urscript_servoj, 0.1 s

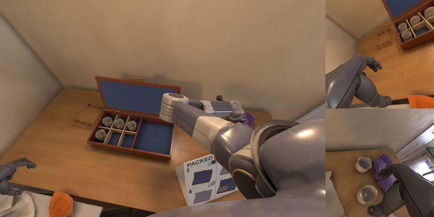R joints -9 64 113 91 -50 -34 -18, 348 -541 889, 0 1 -100, 14 -99 -1, 77, tips 15 0 124, 24 92 125, 7 92 126, -10 40 66, -21 39 59. L joints 107 96 -120 104 112 -25 -34, 346 452 1002, 0 0 -100, -98 20 0, 72, tips 15 -3 124, 24 -90 126, 7 -91 125, -10 -40 66, -21 -39 59. Torso joints 700. Base. Head -19 53. Camera 103 -23 1553, 57 -19 -80, -32 -95 0
servoj([-0.1558, 1.1100, 1.9805, 1.5817, -0.8700, -0.5904, -0.3225]) # right
rq_move(50) # right
set_thumb([0.015, 0.000, 0.124]) # right
set_index([0.024, 0.092, 0.125]) # right
set_middle([0.007, 0.092, 0.126]) # right
set_ring([-0.010, 0.040, 0.066]) # right
set_little([-0.021, 0.039, 0.059]) # right
servoj([1.8660, 1.6796, -2.0973, 1.8157, 1.9490, -0.4369, -0.5869]) # left
rq_move(62) # left
set_thumb([0.015, -0.003, 0.124]) # left
set_index([0.024, -0.090, 0.126]) # left
set_middle([0.007, -0.091, 0.125]) # left
set_ring([-0.010, -0.040, 0.066]) # left
set_little([-0.021, -0.039, 0.059]) # left
set_torso([0.700])
set_base([0.000, 0.000, 0.0000])
set_head([-0.3304, 0.9274])

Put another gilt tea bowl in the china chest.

servoj([-0.1419, 1.0784, 1.9868, 1.5468, -0.8432, -0.5694, -0.3140]) # right
set_thumb([0.015, 0.001, 0.124]) # right
set_index([0.024, 0.093, 0.125]) # right
set_middle([0.007, 0.093, 0.126]) # right
rq_move(63) # left
set_index([0.024, -0.089, 0.125]) # left
set_middle([0.006, -0.091, 0.125]) # left
set_base([0.000, 0.000, 0.0004])
